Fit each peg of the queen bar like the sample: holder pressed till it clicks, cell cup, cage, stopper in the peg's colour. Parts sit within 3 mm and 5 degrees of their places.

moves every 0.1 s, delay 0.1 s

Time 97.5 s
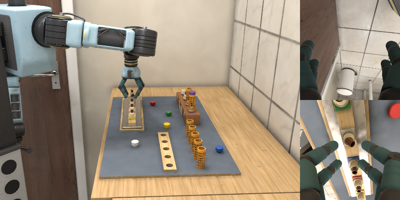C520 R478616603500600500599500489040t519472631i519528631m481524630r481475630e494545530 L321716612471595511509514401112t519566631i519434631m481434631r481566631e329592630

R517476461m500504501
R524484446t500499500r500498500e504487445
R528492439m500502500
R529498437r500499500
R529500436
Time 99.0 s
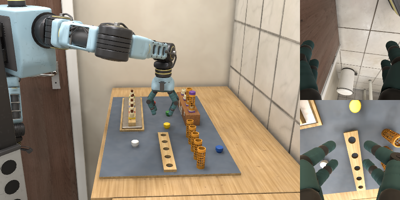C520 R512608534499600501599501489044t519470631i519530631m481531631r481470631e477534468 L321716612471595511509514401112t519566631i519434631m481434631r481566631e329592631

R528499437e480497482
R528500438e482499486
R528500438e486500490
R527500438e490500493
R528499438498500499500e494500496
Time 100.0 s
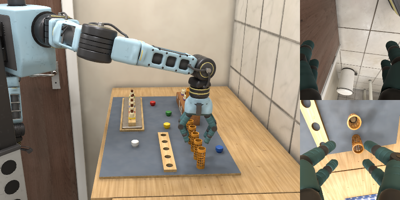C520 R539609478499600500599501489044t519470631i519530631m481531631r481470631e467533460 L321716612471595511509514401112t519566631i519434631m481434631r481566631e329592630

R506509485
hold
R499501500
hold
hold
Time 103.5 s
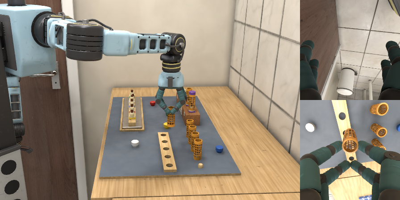C520 R518596505501600499599499489020t519482630i519519630m481508627r481493627e460531456 L321716612471595511509514401112t519566631i519434631m481434631r481566631e329592630

R458499557
R457499557
R458499557
R458499557
R458500556
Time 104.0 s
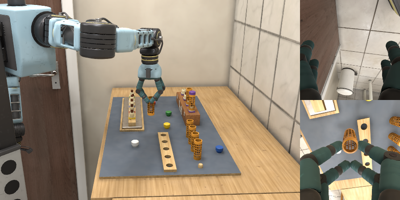C520 R500596529501600499599499489020t519482630i519519630m481508627r481493627e467531460 L321716612471595511509514401112t519566631i519434631m481434631r481566631e329592630

R459500555
R461502551
R469507540
R478512527
R488510514
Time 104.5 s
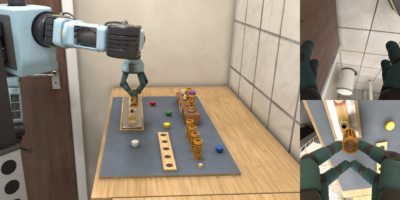C520 R483597552500600499599500489020t519482630i519519630m481508627r481493627e482534475 L321716612471595511509514401112t519566631i519434631m481434631r481566631e329592630

R494505505
hold
hold
hold
hold
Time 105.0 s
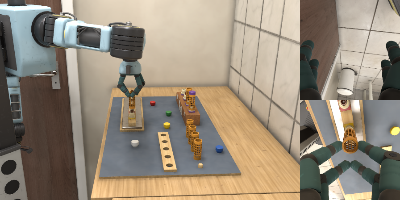C520 R481599554500600500599500489020t519482630i519519630m481508627r481493627e485535478 L321716612471595511509514401112t519566631i519434631m481434631r481566631e329592630

hold
hold
R499500498
hold
hold
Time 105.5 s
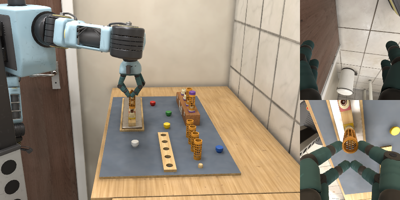C520 R481599554500600500599500489020t519482630i519519630m481508627r481493627e485535478 L321716612471595511509514401112t519566631i519434631m481434631r481566631e329592630

hold
R499499500
hold
R499502500
R498509500500500499500
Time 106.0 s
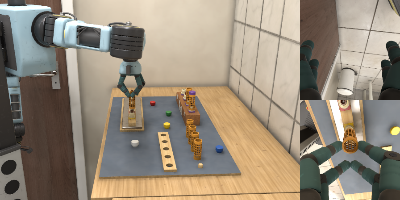C520 R481599554500600500599500489020t519482630i519519630m481508627r481493627e485535478 L321716612471595511509514401112t519566631i519434631m481434631r481566631e329592630

R497514500
R497515499
R498514499
R499512499
R499511500
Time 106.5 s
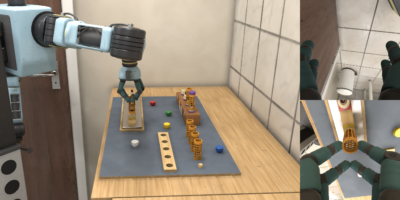C520 R481605554500600500599500489020t519482630i519519630m481508627r481493627e485536479 L321716612471595511509514401112t519566631i519434631m481434631r481566631e329592630

R499509500i500487495
R499506500
R499503499
hold
hold
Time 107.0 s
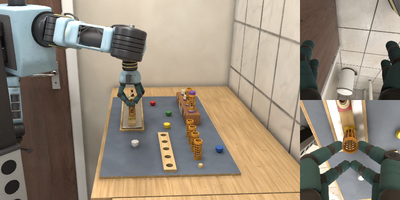C520 R481608554500600500599500489020t519482630i519518630m481508627r481493627e486537480 L321716612471595511509514401112t519566631i519434631m481434631r481566631e329592630

hold
R499499500t500505499i500491497
Rt500502500i500497499
Rt500499500i500501500m500501500r500499500
R499497500t500497499i500503500m500503500r500497500
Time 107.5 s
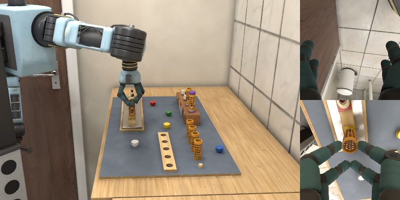C520 R481608554500600500599500489022t519481631i519519630m481508627r481493627e486537479 L321716612471595511509514401112t519566631i519434631m481434631r481566631e329592630

R499489501501499500500t500495500i500505500m500506501r500494501
R500481504502497500500t500493500i500508500m500513502r500487502
R502478515508487500500t500496501i500504501m500513503r500486503
R505481527514476500500m500511503r500488503
R507488539518467501500m500507502
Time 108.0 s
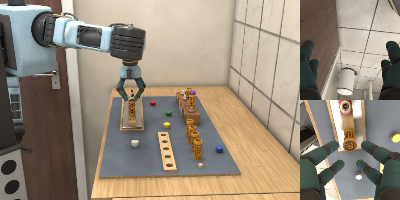C520 R481602557500600505600500497035t519474631i519526631m481520629r481480629e485536479 L321716612471595511509514401112t519566631i519434631m481434631r481566631e329592630

R508495545520464503500r500496501
R508500548520464505500e512503518
R508503549520464507500e513504524
R509505550519464509500m500501500r500499500e516506533
R508507551518464511500
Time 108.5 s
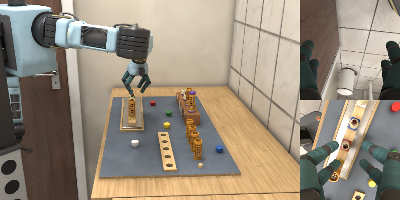C520 R484601578483594529588501548035t519474631i519526631m481525631r481475631e489537485 L321716612471595511509514401112t519566631i519434631m481434631r481566631e329592630

R508511551516464513500
R507516551515465515500
R506525547513465516500
R504533541512467516500
R501534528508477511500
